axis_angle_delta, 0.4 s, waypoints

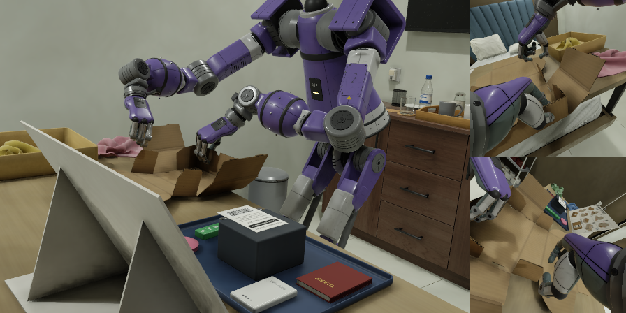R 607 -95 89, 17 -2 -98, 12 99 0, 13, tips 17 27 106, 18 66 108, 7 44 74, -10 40 66. L 413 -63 48, -3 -37 -93, -100 7 0, 0, tips 16 -40 123, 21 -52 125, 3 -51 124, -12 -49 121. Base. Camera 1156 1148 417, -56 -79 -25, -82 57 4

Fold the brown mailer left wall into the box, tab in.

right position: 0.0 0.0 -2.9; rotation: 0.06 -0.87 -0.49 0.1; gripper: 0.4; thumb: 0.1 0.8 -0.2; index: 0.1 -0.8 -0.3; middle: 0.0 0.0 -0.1; ring: 0.0 0.0 -0.1
left position: 0.5 0.0 -0.2; rotation: 0.96 -0.06 -0.27 0.1; thumb: 0.2 -3.4 -1.9; index: -0.2 2.7 -1.6; middle: 0.1 0.8 -0.5; ring: 0.1 0.4 -0.2
base: 0.0 0.0 0.0
